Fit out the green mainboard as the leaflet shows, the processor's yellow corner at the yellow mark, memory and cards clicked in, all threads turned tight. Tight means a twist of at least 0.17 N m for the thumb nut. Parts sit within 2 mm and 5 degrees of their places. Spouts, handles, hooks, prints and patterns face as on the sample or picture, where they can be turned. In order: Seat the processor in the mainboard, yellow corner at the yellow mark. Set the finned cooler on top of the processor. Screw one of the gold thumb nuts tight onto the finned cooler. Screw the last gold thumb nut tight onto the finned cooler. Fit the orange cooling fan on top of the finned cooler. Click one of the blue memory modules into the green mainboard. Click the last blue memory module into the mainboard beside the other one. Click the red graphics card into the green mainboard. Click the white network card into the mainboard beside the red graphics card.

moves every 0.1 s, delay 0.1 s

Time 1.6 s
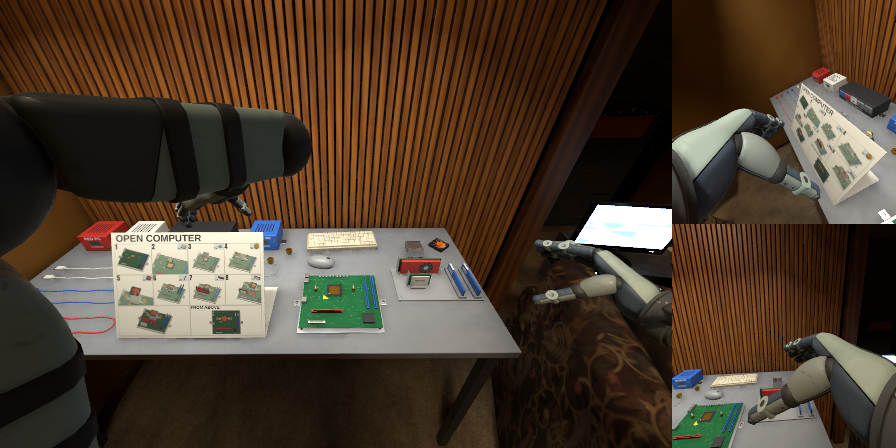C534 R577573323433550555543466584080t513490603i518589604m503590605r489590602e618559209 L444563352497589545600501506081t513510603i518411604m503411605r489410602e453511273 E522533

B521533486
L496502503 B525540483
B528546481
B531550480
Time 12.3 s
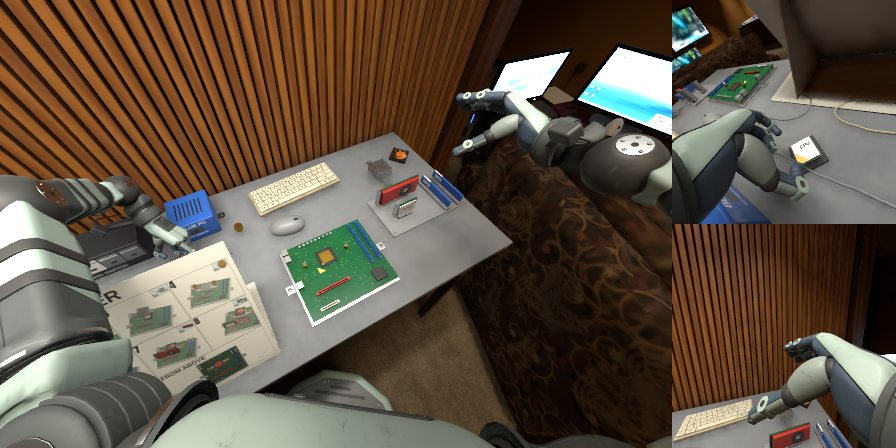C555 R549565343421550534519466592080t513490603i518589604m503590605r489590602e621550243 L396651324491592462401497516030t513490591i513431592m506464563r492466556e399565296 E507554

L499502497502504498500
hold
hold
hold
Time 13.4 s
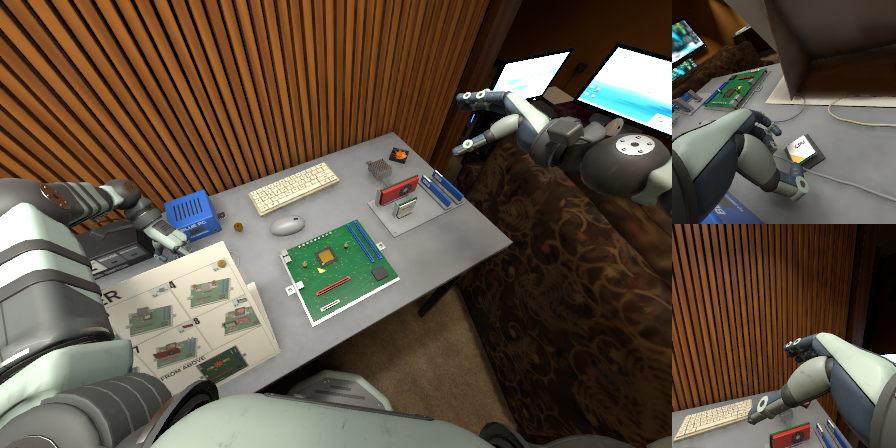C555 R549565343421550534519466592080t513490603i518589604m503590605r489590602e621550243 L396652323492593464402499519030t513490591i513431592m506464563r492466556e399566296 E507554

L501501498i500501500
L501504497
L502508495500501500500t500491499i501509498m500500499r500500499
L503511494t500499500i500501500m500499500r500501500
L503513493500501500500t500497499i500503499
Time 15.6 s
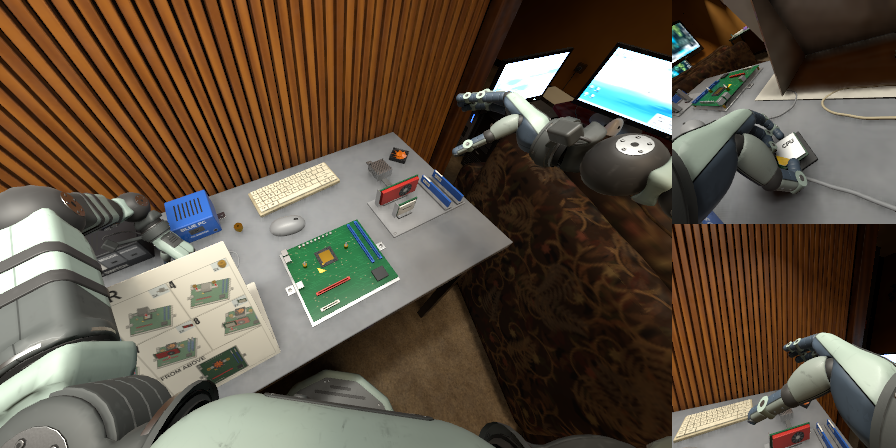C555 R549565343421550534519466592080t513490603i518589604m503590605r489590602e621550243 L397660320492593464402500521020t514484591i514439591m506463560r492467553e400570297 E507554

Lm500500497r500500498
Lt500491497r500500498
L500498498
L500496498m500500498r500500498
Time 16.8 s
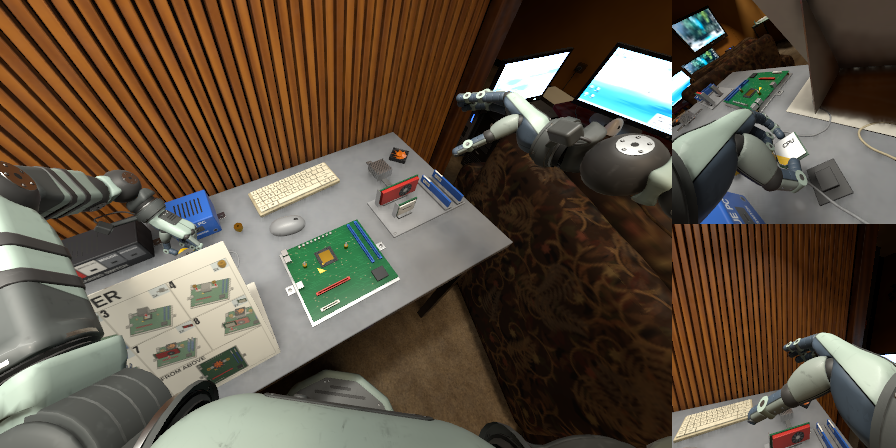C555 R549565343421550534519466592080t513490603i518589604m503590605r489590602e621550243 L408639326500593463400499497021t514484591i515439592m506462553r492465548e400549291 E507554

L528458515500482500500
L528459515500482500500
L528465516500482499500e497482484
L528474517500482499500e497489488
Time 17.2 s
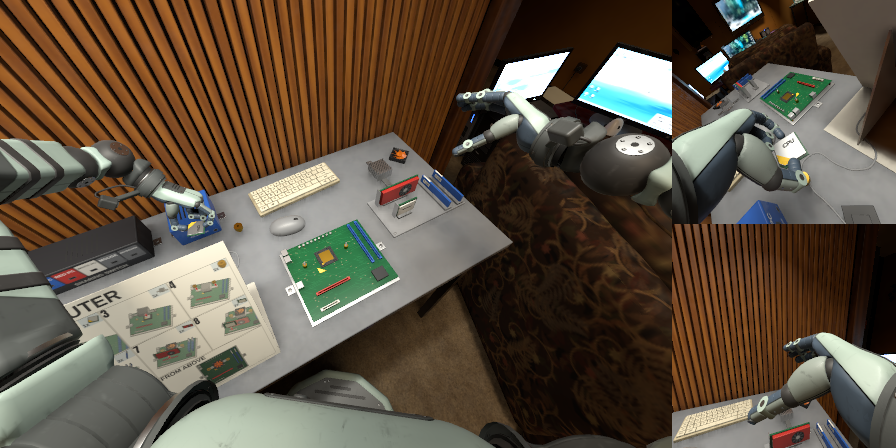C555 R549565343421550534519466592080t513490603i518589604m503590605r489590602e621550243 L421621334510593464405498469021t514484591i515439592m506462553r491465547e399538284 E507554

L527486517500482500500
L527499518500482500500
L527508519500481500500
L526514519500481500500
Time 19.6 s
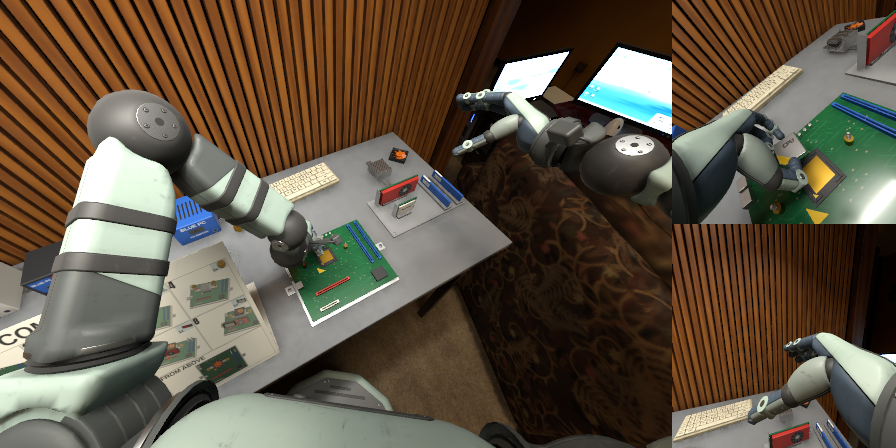C555 R549565343421550534519466592080t513490603i518589604m503590605r489590602e620550243 L488651336534593513539498408021t515484591i514439592m506462553r491464546e454548309 E507554

L507511490500492500500
L502508495
L499505498
hold
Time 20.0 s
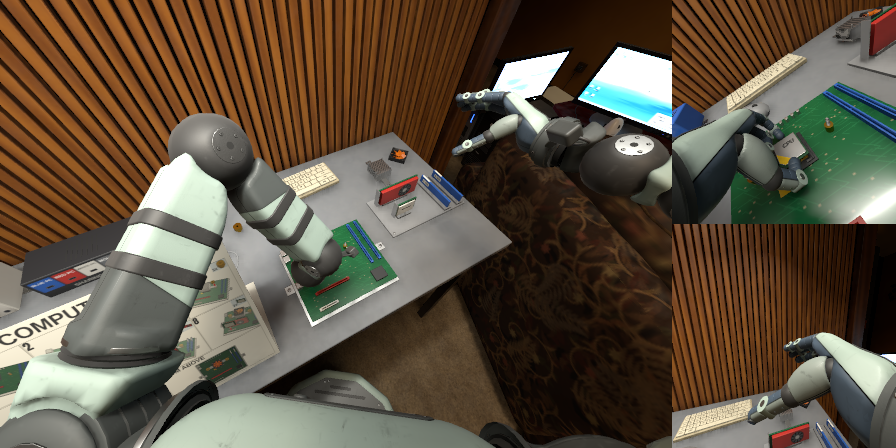C555 R549565343421550534519466592080t513490603i518589604m503590605r489590602e620550243 L491656332533593516547499412021t515484591i514439592m506462553r491464546e461553309 E507554

hold
hold
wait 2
L498500499
hold
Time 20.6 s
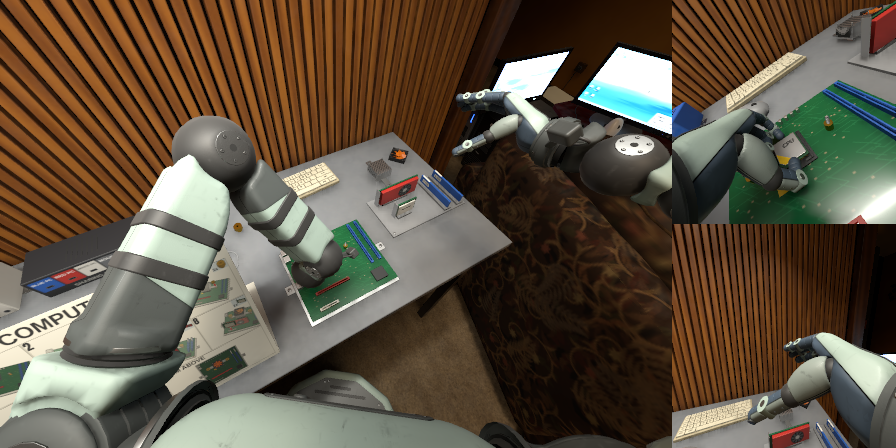C555 R549565343421550534519466592080t513490603i518589604m503590605r489590602e620550243 L490656333533593516547499412021t515484591i514439592m506462553r491464546e461553309 E507554

L498499499
hold
hold
L499501499501500499500t499492498i502510496
L499502500
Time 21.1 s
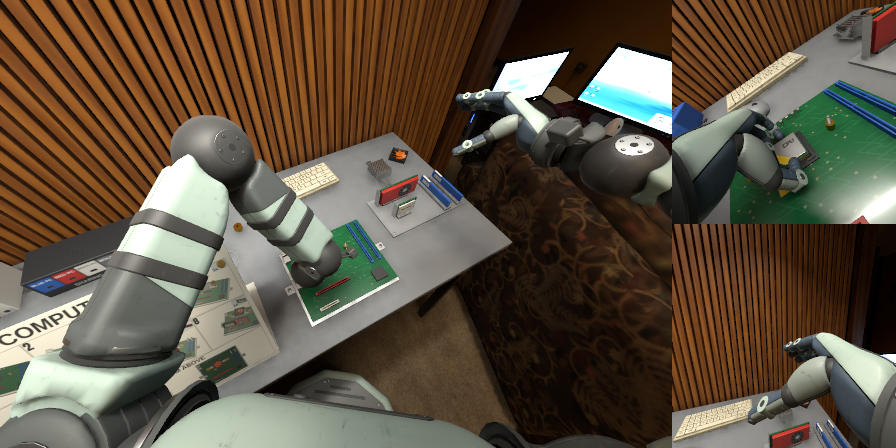C555 R549565343421550534519466592080t513490603i518589604m503590605r489590602e620550243 L490656333533593517548499412021t515484591i514439592m506462553r491464546e461553309 E507554

L500503500501501499500
L500503500
L499502499501501499500
L499501499
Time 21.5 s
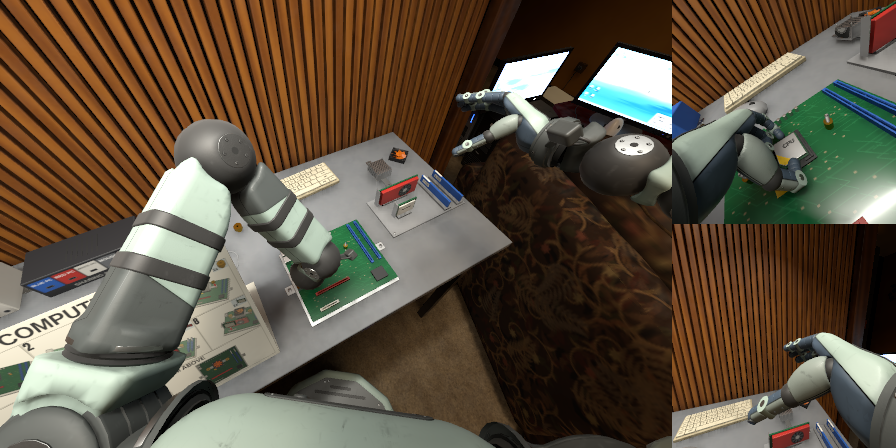C555 R549565343421550534519466592080t513490603i518589604m503590605r489590602e620550243 L491657333534592517546500411021t514484591i514439592m506462553r491464546e461555309 E507554

L499501500
L499500501
L498500500
L497499499
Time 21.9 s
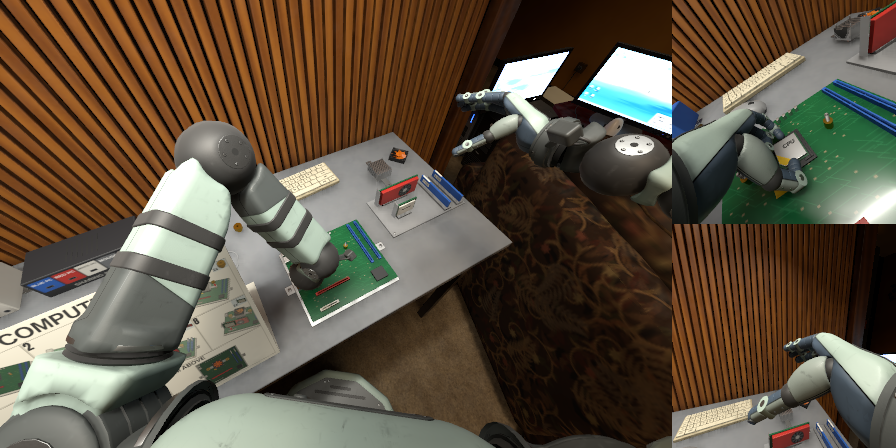C555 R549565343421550534519466592080t513490603i518589604m503590605r489590602e620550243 L490658333535592518546500411021t514484592i514440592m506462553r491464546e461555310 E507554

L498499497
L500500497
L501500497
L502499499
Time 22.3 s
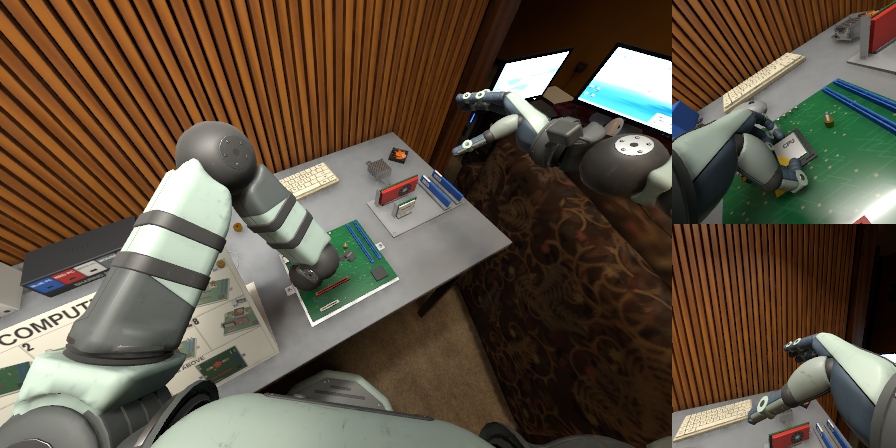C555 R549565343421550534519466592080t513490603i518589604m503590605r489590602e620550243 L490658333534592518546500411021t514484592i514440592m506462553r491464546e461555309 E507554

L501499500500500500500
L500500501
L499500500
L499501498
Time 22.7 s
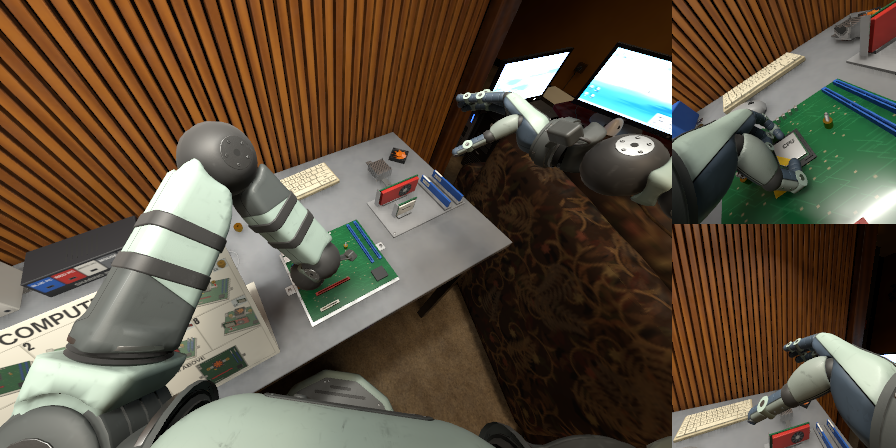C555 R549565343421550535519466592080t513490603i518589604m503590605r489590602e620550243 L491658333534592518546500411021t514484592i514440592m506462553r491464546e461555310 E507554

hold
hold
hold
L499500499t500496499i500505499
Lt499500500i500501500
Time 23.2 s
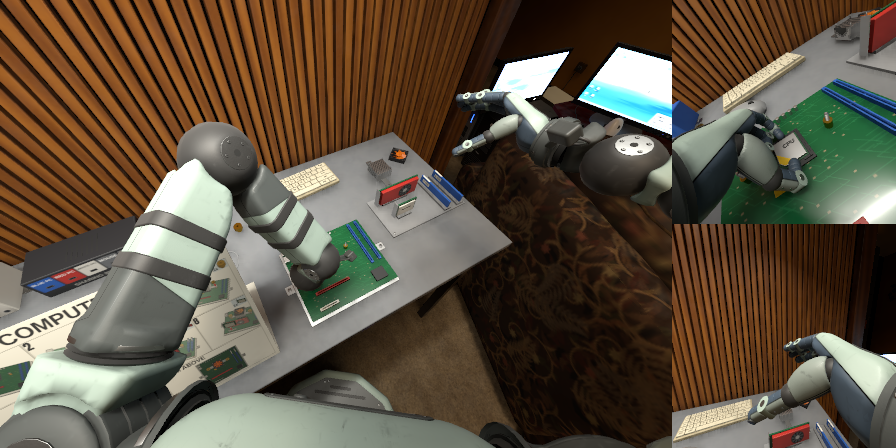C555 R549565343421550534519466592080t513490603i518589604m503590605r489590602e620550243 L491658333534592518546500411021t514484591i514440592m506462553r491464546e461555310 E507554

Lt500501500i500499500
L499499499
L499496499t500502500i500498500
L499492499t500503500i500496500m500501502r500501502
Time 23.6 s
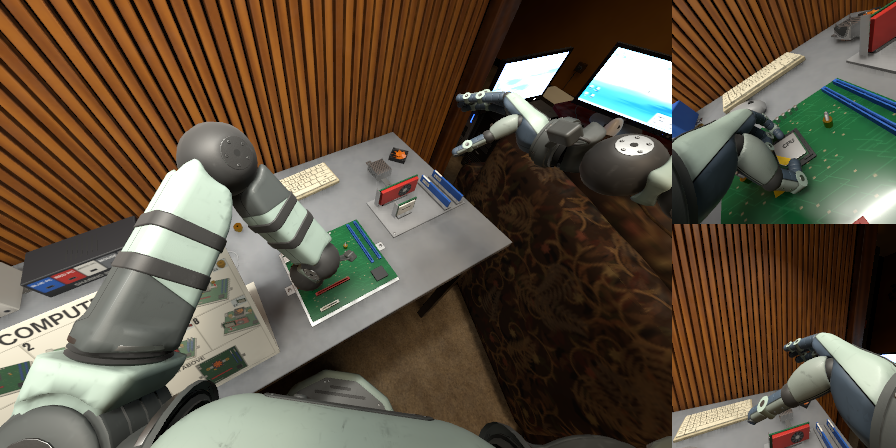C555 R549565343421550534519466592080t513490603i518589604m503590605r489590602e620550243 L491658333534592518546500411022t514485591i514439592m506462553r491464546e461555310 E507554

L499487499t499503499i499495499m500500505r500501504
L499484499t499501499m500500505r500501504
L499486499m500500505r500501505
L499490499m500501504r500501504
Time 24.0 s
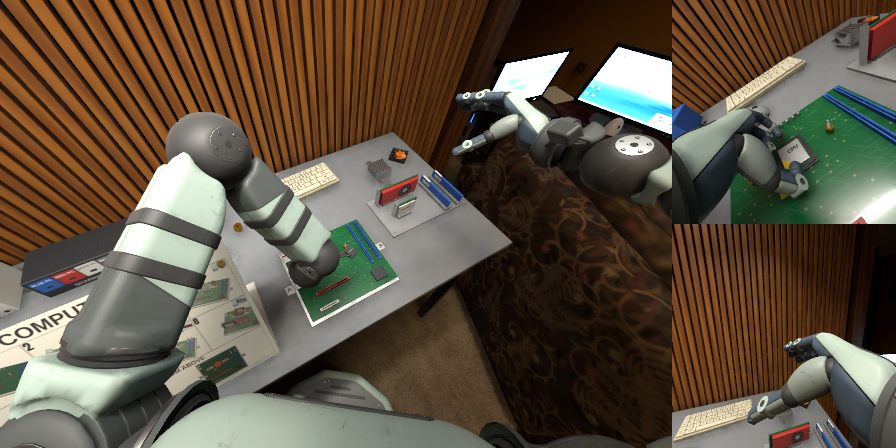C555 R549565343421550534519466592080t513490603i518589604m503590605r489590602e620550243 L491653333534592518546500411027t513488591i513434591m506462558r491465550e460550308 E507554

L499494499m500501504r500501504
hold
hold
hold
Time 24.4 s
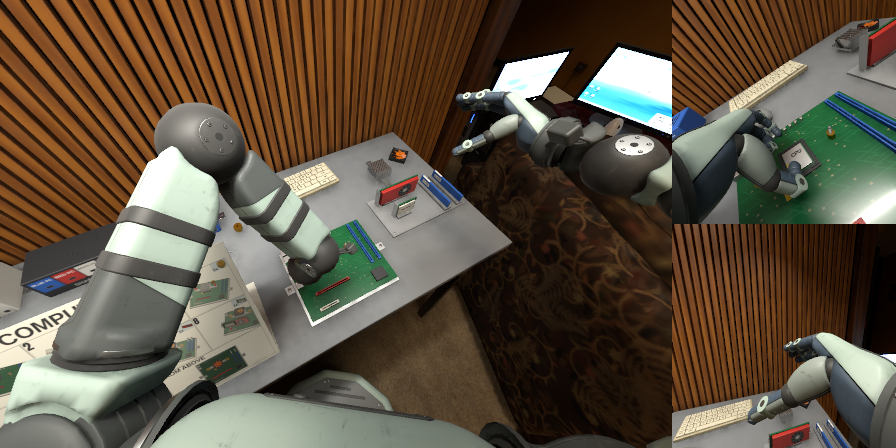C555 R549565343421550534519466592080t513490603i518589604m503590605r489590602e620550243 L491651333534592518546500411026t513488590i513434591m506464562r491466555e460549308 E507554

Lt500500501i500499502m500500501
Lt501503506i501495508m499499510
Lt503511512i502486513m498491528
Lt502518512i504483511m499467539
Lt501519506i505485504m500456531
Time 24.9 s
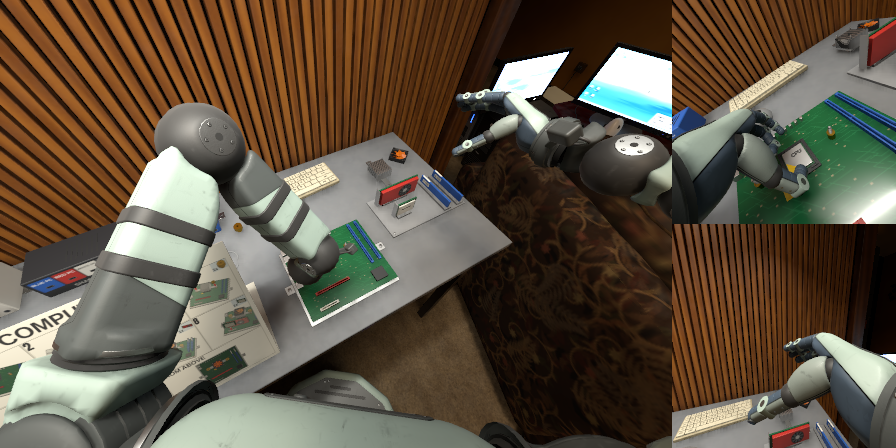C555 R549565343421550534519466592080t513490603i518589604m503590605r489590602e620550243 L491651333534592518546500411050t515498603i515418605m504454592r491466555e460549308 E507554

Lt498511501i505493499m502460513
Lt497505499m502475502
hold
Lm500495500
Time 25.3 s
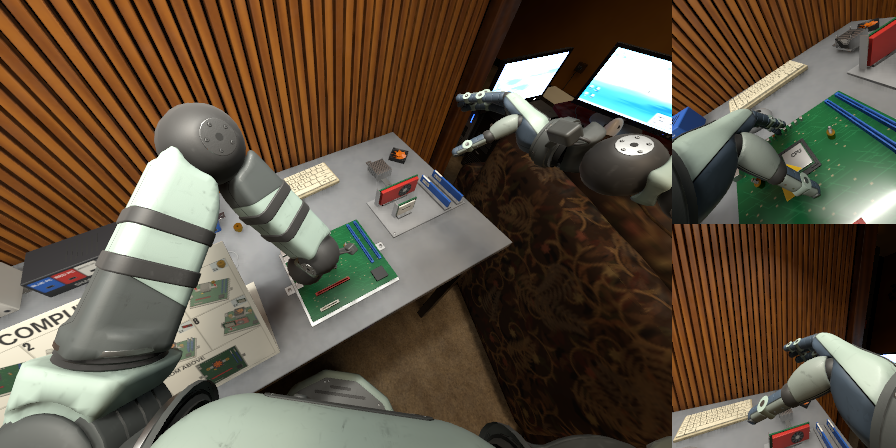C555 R549565343421550534519466592080t513490603i518589604m503590605r489590602e620550243 L491651333534592518546500411081t513510603i519414605m506412605r491466555e460549308 E507554

Lt500501500
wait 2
L499495499t500499500i500497499m500501500
L499491499
L499488499
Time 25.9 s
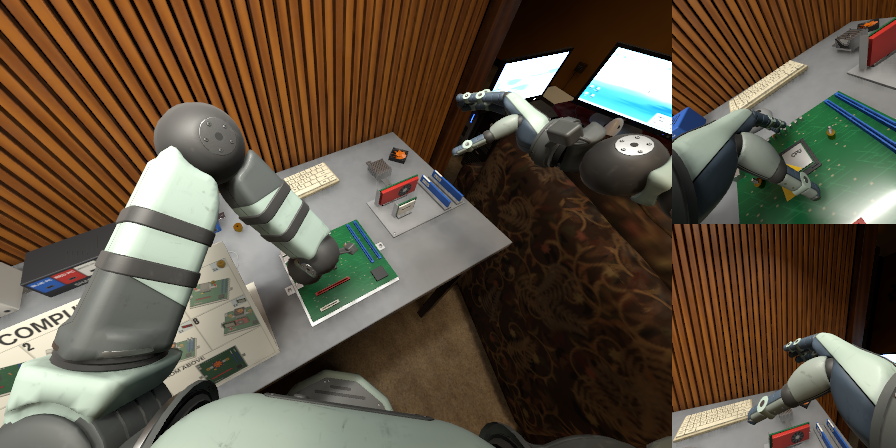C555 R549565343421550534519466592080t513490603i518589604m503590605r489590602e620550243 L491649333534592518546500411081t513511603i519414605m505411605r491466555e459547307 E507554

L499486499
L499487499e494492497
L500490499e495495498
L499494499
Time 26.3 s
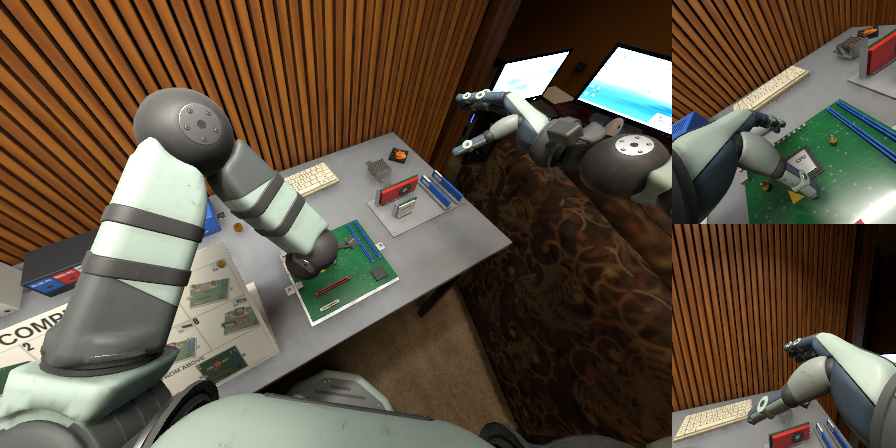C555 R549565343421550534519466592080t513490603i518589604m503590605r489590602e620550243 L491644333534592518546500411081t513510603i519413605m505412605r491466555e457543306 E507554

L499497499
hold
hold
B501499500
B505493503
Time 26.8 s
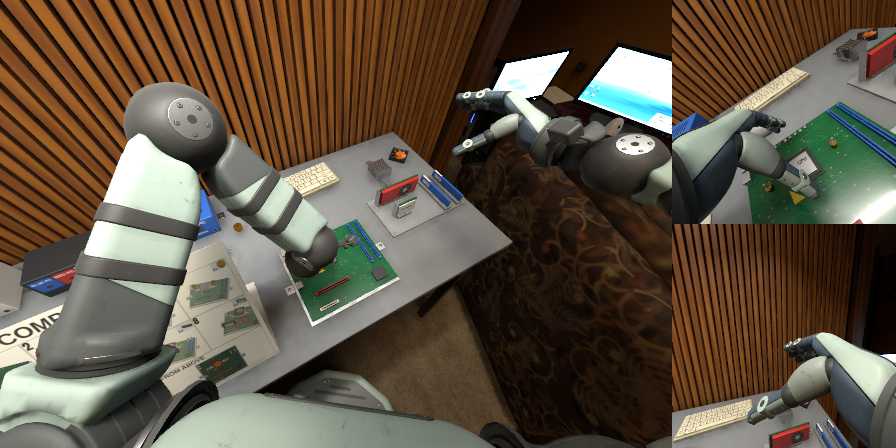C555 R549565343421550534519466592080t513490603i518589604m503590605r489590602e620550243 L491643333534592518546500411081t513510603i519413605m505412605r491466555e457542306 E507554

B514483508
B524472513
B532463516
B536458518
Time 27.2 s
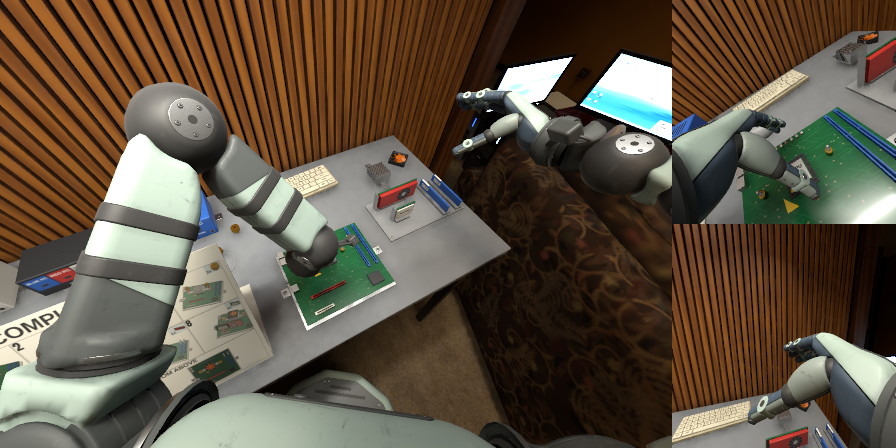C555 R550564344421551535519466592080t513490603i518589604m503590605r489590602e624550247 L492643334535592518546500411081t513510603i519413605m505412605r491466555e461543309 E507554

B536458519
B532462517
L496498496501500499500 B525470513
B516480509
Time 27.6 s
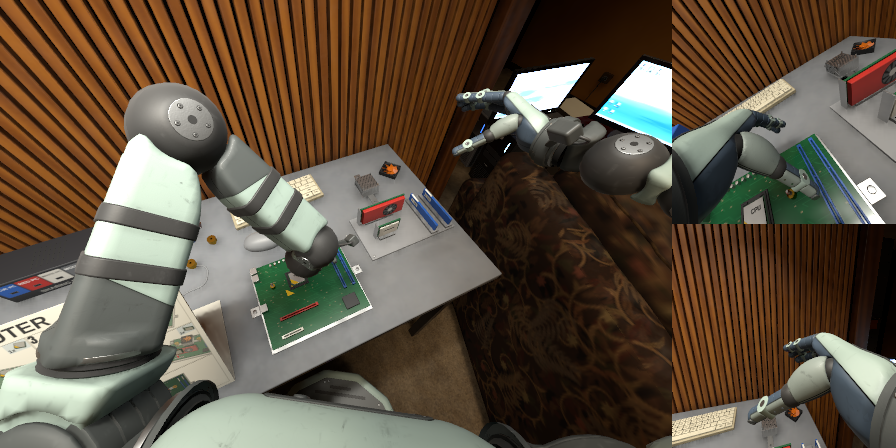C555 R549565343421550534519467592080t513490603i518589604m503590605r489590602e620550243 L490643332534592517546500411081t513510603i519413605m505412605r491466555e456542305 E507554

hold
hold
hold
hold
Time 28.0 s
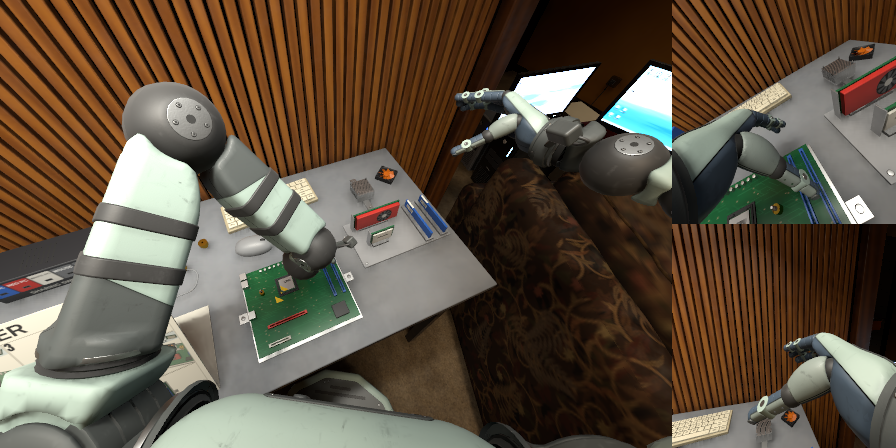C555 R548565342421550534518466592080t513490603i518589604m503590605r489590602e620550243 L490643332535592518546500411081t513510603i519413605m505412605r491466555e456542306 E507554

hold
hold
hold
hold
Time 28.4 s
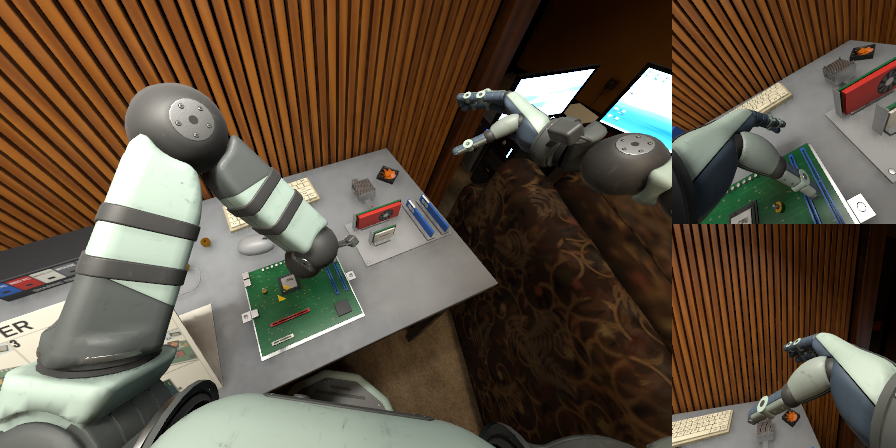C555 R549565343421550534519466592080t513490603i518589604m503590605r489590602e620550243 L491643333535592518546500411081t513510603i519413605m505412605r491466555e457542306 E507554

hold
hold
L500499505
L500497512501500499500
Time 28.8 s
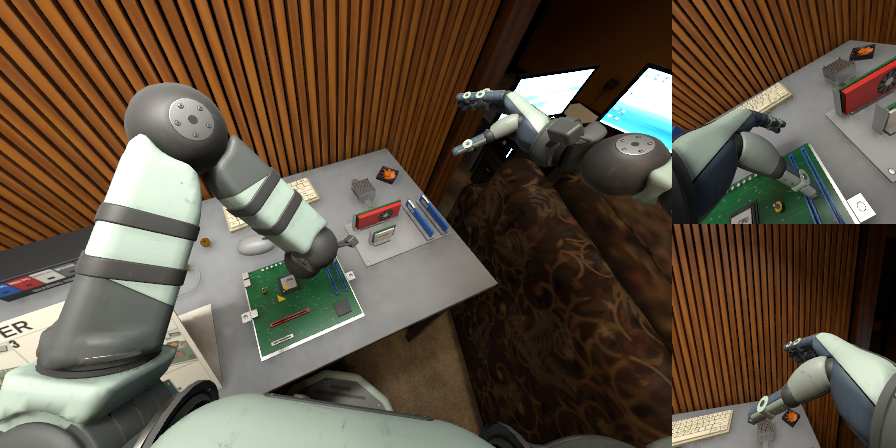C555 R549565343421550535519466592080t513490603i518589604m503590605r489590602e620550243 L491643333535592518546500411081t513510603i519413605m505412605r491466555e457542306 E507554

L499495523501500497500
L499493533502500496500
L499491542503500496500
L500491548503501495500
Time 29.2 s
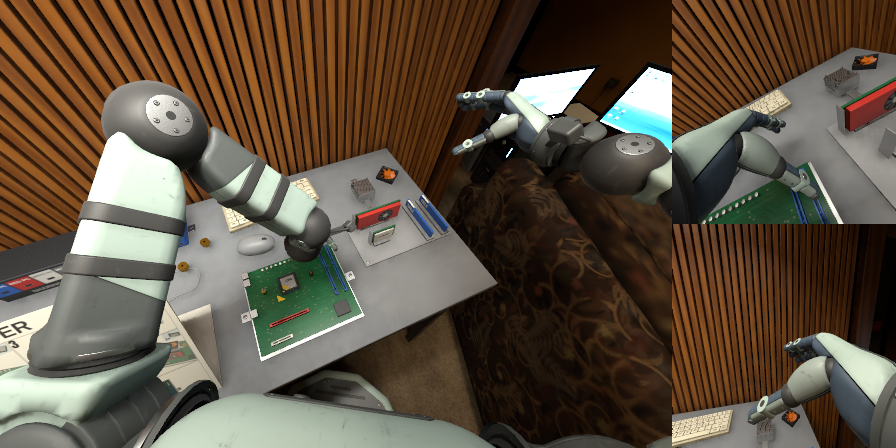C555 R549565343421550534519466592080t513490603i518589604m503590605r489590602e620550243 L491641345538590520546500411081t513510603i519413605m505412605r491466555e448542307 E507554

L503492550503501494500
L506495548503500495500
L513500544503500495500
L520507539502500495500
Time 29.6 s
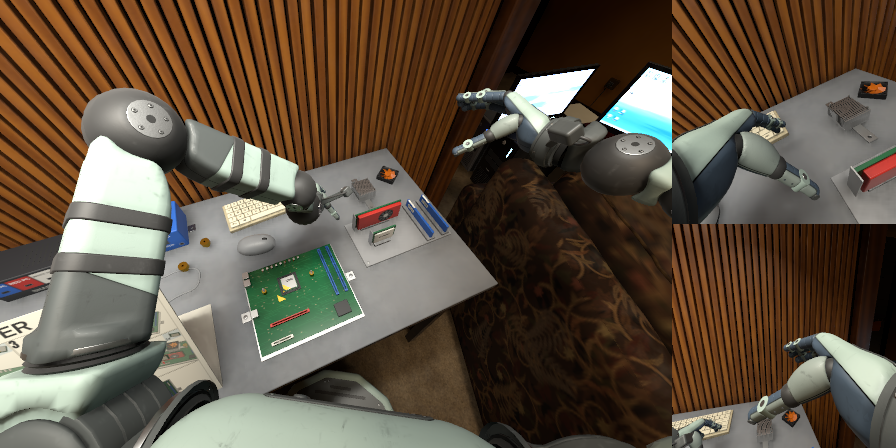C555 R549565343421550535519466592080t513490603i518589604m503590605r489590602e620550243 L494638367545586524546500411081t513510603i519413605m505412605r491466555e445548309 E507554

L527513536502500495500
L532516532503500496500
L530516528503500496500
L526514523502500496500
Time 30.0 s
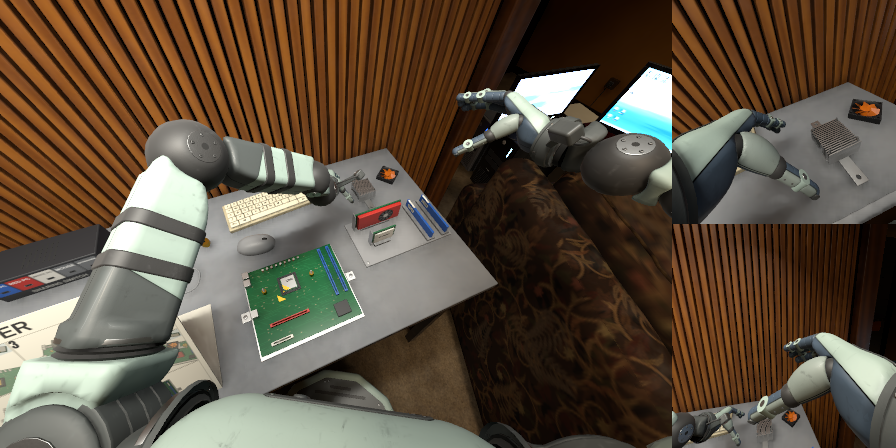C555 R549565343421550535519466592080t513490603i518589604m503590605r489590602e620550243 L506644383551582526545500411081t513510603i519413605m505412605r491466555e456561312 E507554

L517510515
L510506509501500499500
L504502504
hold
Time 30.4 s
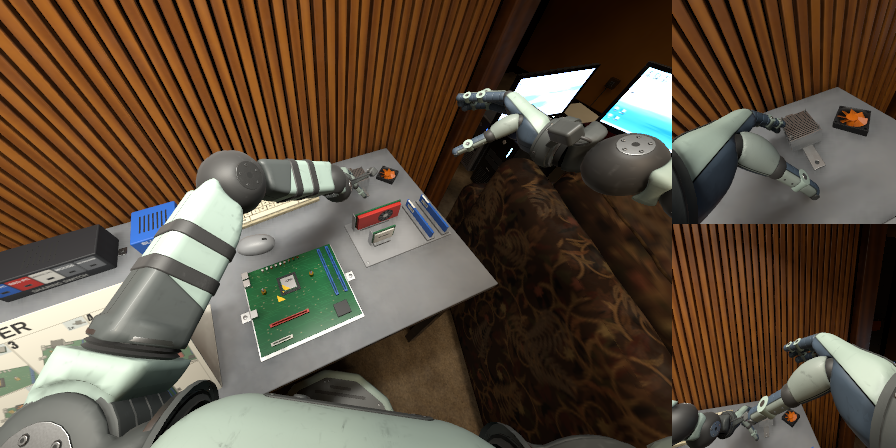C555 R549565343421550535519466592080t513490603i518589604m503590605r489590602e620550243 L513648390553580527545500411081t513510603i519413605m505412605r491466555e462569311 E507554

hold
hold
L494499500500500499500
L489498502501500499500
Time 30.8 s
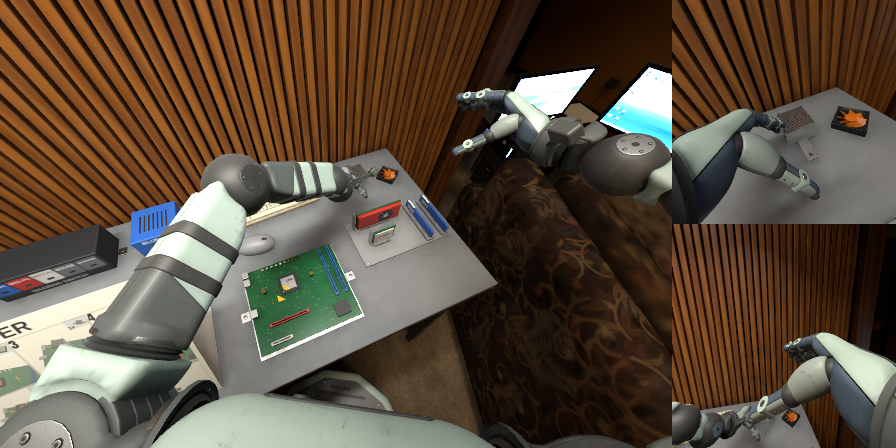C555 R549565343421550534519466592080t513490603i518589604m503590605r489590602e620550243 L514648390553580527545500411081t513510603i519413605m505412605r491466555e461569312 E507554

L480497504501501498500
L472497506501502497500
L464497509502502497500
L460497510502502497500
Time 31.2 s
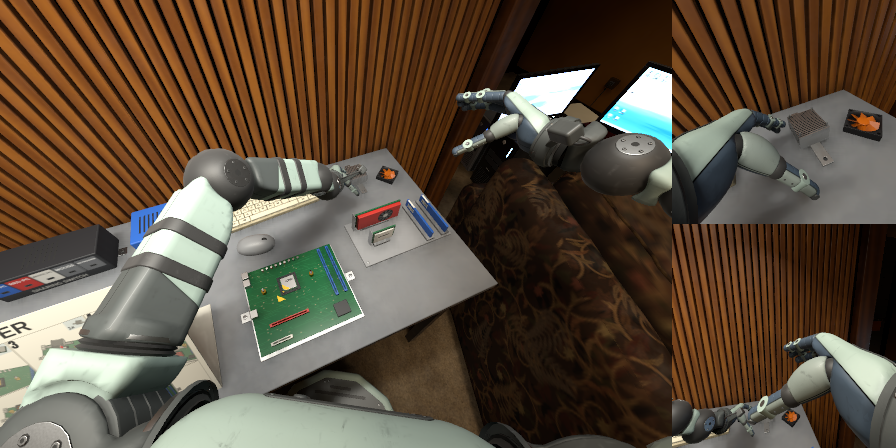C555 R549565343421550534519466592080t513490603i518589604m503590605r489590602e620550243 L504647393556578528544500410081t513510603i519413605m505412605r491466555e452567313 E507554

L463497509501502497500
L469497507501502497500
L478497504501502498500
L487498502501501499500
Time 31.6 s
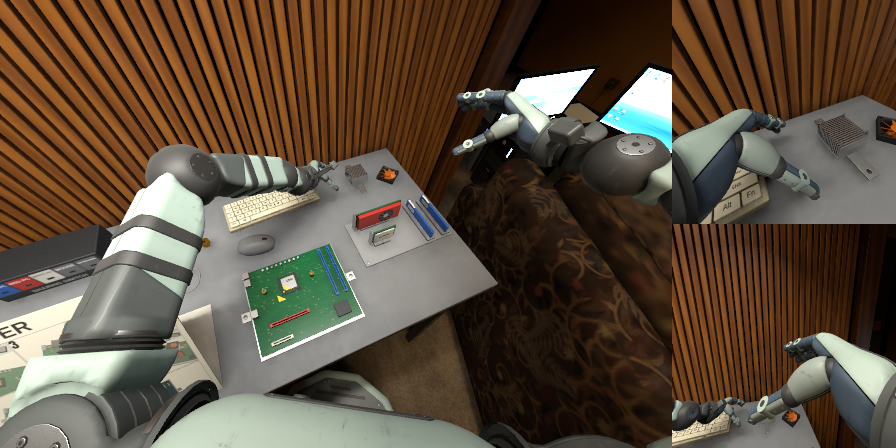C555 R549565343421550534519466592080t513490603i518589604m503590605r489590602e620550243 L490646396560575527541500409081t513510603i519413605m505412605r491466555e442566313 E507554

L493499501
hold
hold
hold
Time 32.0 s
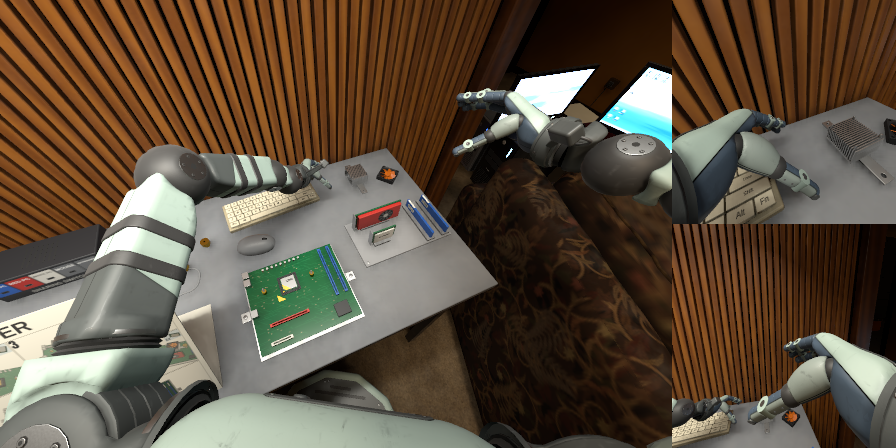C555 R549565343421550534519466592080t513490603i518589604m503590605r489590602e620550243 L487646397561575528541501409081t513510603i519413605m505412605r491466555e441566313 E507554

B502496500
B508485500
B516472500
B521462499
